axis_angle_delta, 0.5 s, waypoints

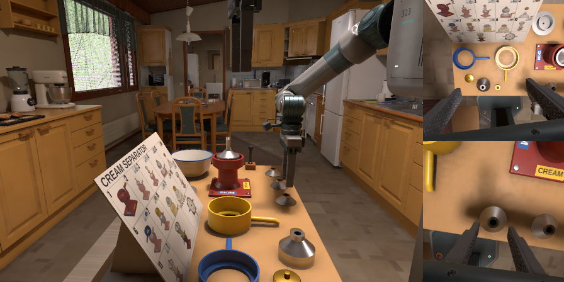R 358 -220 84, 1 0 -100, -12 -99 0, 56. L 565 -9 463, 0 0 -100, 0 -100 0, 128. Base. Camera 674 667 449, -6 -97 -24, -100 6 -1

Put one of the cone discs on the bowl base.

right position: 0.0 0.1 -4.9; rotation: 0.26 0.05 -0.96 0.5
left position: 0.0 0.0 0.0
base: 0.0 0.0 0.0
